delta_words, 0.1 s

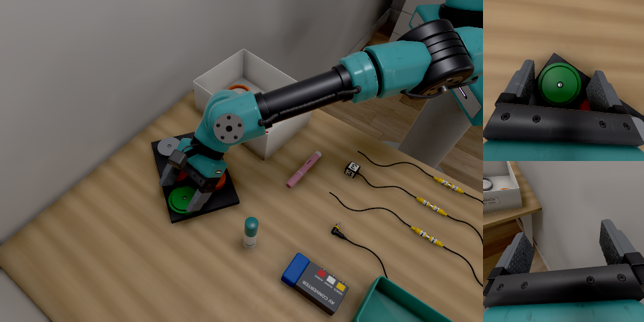R 210 404 972, -88 42 -22, -41 -42 81, 94. L -107 624 367, -49 71 -51, -72 1 70, 74. Camera 677, 2 81 58, 100 -3 0

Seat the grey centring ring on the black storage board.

R right 0 L right 6 up 22 away 11 tipaway 0 open 4
